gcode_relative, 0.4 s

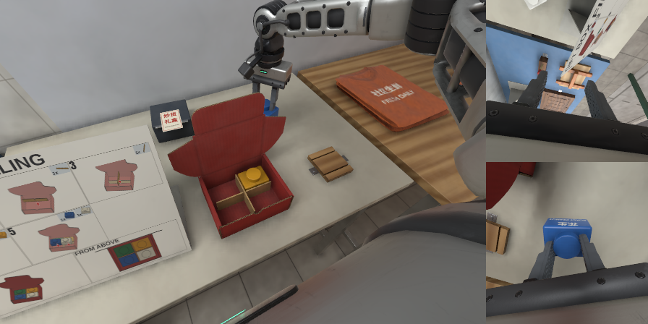R 540 -311 147, 0 0 -100, 80 60 0, 39. L 485 328 357, -2 34 -94, -100 -4 0, 60. Base. Head -26 52. Camera 108 -33 528, 55 -27 -79, -44 -90 0

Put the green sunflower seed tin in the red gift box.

T1 G91 G1 X0.0 Y-0.3 Z-0.4 A0.0 B0.0 C0.0 S0.3
M100 (base) 0.0 0.0 -1.1
